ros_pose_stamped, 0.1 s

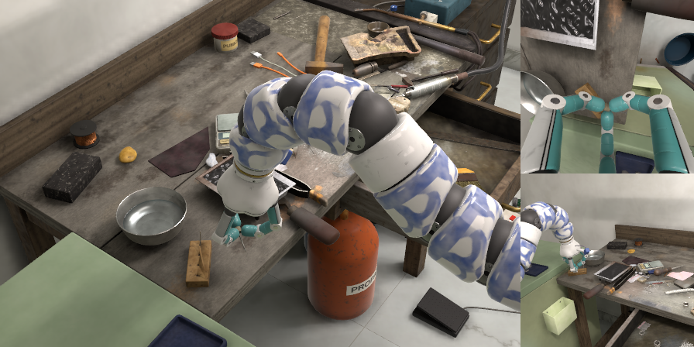R 936 -97 64, 23 5 -97, -86 48 -18, 9, tips 0 -13 130, 10 6 129, -11 6 129. Camera 412 464 837, 49 -58 -65, -79 -61 -5
pose: {position: {x: 0.9364, y: -0.0968, z: 0.0643}, orientation: {x: -0.510, y: 0.851, z: -0.037, w: 0.115}}
gripper: {position: 0.0086}
thumb: {thumb_x: 0.0000, thumb_y: -0.0127, thumb_z: 0.1299}
index: {index_x: 0.0104, index_y: 0.0057, index_z: 0.1293}
middle: {middle_x: -0.0106, middle_y: 0.0062, middle_z: 0.1290}

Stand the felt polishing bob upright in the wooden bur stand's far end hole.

pose: {position: {x: 0.9398, y: -0.0883, z: 0.0669}, orientation: {x: -0.531, y: 0.823, z: -0.109, w: 0.172}}
gripper: {position: 0.0000}
thumb: {thumb_x: 0.0000, thumb_y: -0.0028, thumb_z: 0.1228}
index: {index_x: -0.0046, index_y: -0.0024, index_z: 0.1168}
middle: {middle_x: 0.0032, middle_y: -0.0019, middle_z: 0.1174}
